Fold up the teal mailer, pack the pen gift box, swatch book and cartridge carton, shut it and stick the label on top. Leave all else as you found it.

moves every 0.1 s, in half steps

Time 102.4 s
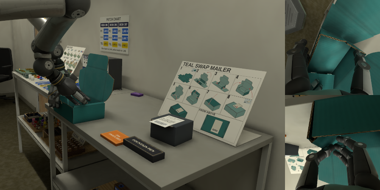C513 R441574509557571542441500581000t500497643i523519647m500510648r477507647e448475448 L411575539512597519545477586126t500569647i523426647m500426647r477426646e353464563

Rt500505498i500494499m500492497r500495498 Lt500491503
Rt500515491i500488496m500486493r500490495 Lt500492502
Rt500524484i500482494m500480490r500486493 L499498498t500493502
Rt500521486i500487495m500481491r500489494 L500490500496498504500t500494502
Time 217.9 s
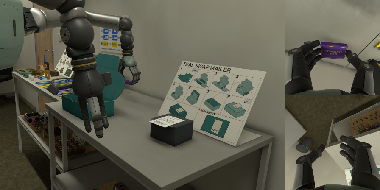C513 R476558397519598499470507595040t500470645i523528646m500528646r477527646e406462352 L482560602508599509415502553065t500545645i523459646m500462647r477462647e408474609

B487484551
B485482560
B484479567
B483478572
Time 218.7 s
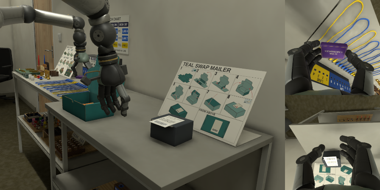C513 R484557439518598507434507575040t500470645i523528646m500528646r477527646e439462369 L405560628504599512401502514065t500545645i523459646m500462647r477462647e338474605

B482476577
B483477573
B484479567
B485482560
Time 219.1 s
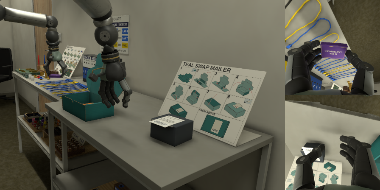C513 R482558460516598511419507559040t500470645i523528646m500528646r477527646e453462383 L365560629501599512400502492065t500545645i523459646m500462647r477462647e303474591

B487484553
B490487542
B492490532
B494493523
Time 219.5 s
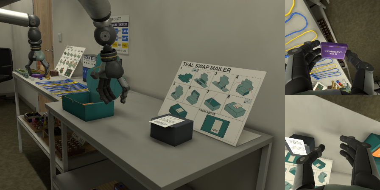C513 R479558472515598513413507549040t500470645i523528646m500528646r477527646e460462393 L342560625500599513402502480065t500545645i523459646m500462647r477462647e283474579

B497497512
hold
hold
hold
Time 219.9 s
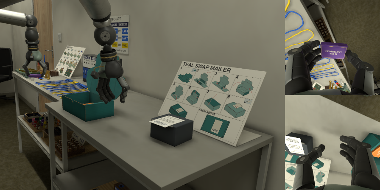C513 R478558474515598513412507547040t500470645i523528646m500528646r477527646e461462394 L339560625499599512402502479065t500545645i523459646m500462647r477462647e280474577

hold
hold
L520498477500506500500
L544498458500512500500
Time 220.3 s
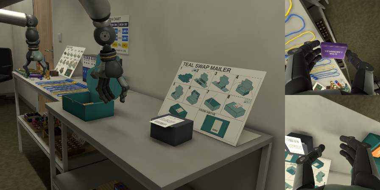C513 R478557473515598513412507547040t500470645i523528646m500528646r477527646e461462394 L342560622500599512402502482065t500545645i523459646m500462647r477462647e280474577

L570498438500516500500
L584500422500520500500
L591500414500522500500e561482505
L592500416500522500500e572464500
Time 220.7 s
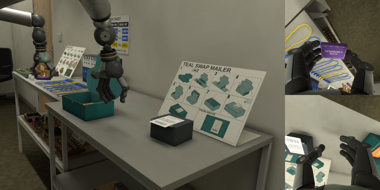C513 R478558473515598513412507547040t500470645i523528646m500528646r477527646e461462394 L361560606501599513400502497065t500545645i523459646m500462647r477462647e289472579

L589498418499522498500e575470498
L589498418499524498500e577484497
L589500415500524500500e587492495
L590502417500522500500e591494490
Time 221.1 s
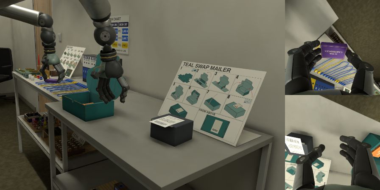C513 R478558473515598513412507547040t500470645i523528646m500528646r477527646e461462394 L380561588503599513401501514065t500545645i523459646m500462647r477462647e306467578

L590500417499522498500e589492485
L592498416497524499500
L590500417500524500500
L590500417499522498500
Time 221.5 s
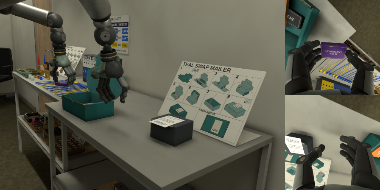C513 R478558473515598513412507547040t500470645i523528646m500528646r477527646e461462394 L400561571505599512405501531065t500545645i523459646m500462647r477462647e326466574

L589500418499522498500e595500461
L590498417500524500500e595496453
L590500417500524500500e594502446
L588500420499522498500e588506443
